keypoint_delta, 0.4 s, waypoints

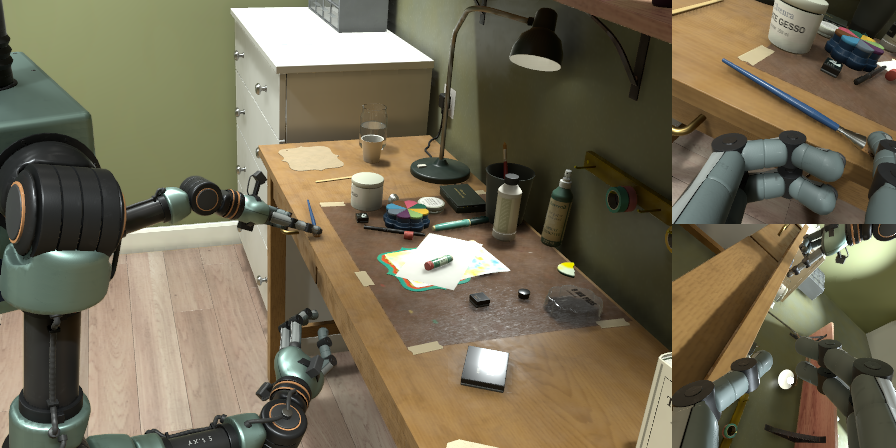R -8 729 1119, 20 -12 97, -68 -73 5, 19, tips 0 -18 146, 12 17 147, -12 17 147. L -58 744 1548, 80 43 42, 54 -22 -81, 41, tips 0 80 143, 12 22 97, -12 22 97. Camera 741, 2 43 90, 100 -4 0

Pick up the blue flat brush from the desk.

R500500500t500500499i500500500m500500500 L514502464501502486513499484t500499501i500500500m500500500
